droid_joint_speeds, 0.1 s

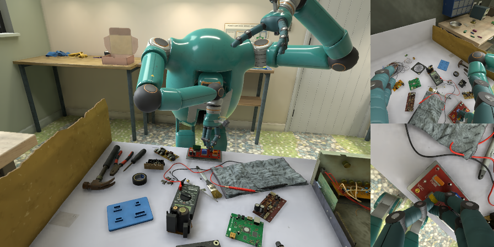R joints 92 31 -88 132 -124 97 -3, 289 -24 38, 19 -5 -98, 56 -81 15, 0, tips 0 -5 143, 12 10 146, -12 -1 142. L joints 97 63 -20 127 -94 80 -59, 457 43 468, 50 -66 -56, -81 -58 -3, 126, tips 0 75 145, 12 -74 147, -12 -74 147. Torso joints 400. Base. Camera 1113 -247 525, -90 12 -41, 12 99 2

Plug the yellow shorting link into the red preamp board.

[0.00, 0.01, 0.00, 0.01, -0.01, 0.00, 0.01, 1.00, 0.000, 0.000, 0.000, 0.000, 0.000, 0.000, 0.000, 0.000, 0.000, 0.02, -0.01, -0.01, 0.01, -0.01, 0.01, 0.02, 0.00, 0.000, 0.000, 0.000, 0.000, 0.000, 0.000, 0.000, 0.000, 0.000, 0.000, 0.000, 0.000, 0.00]
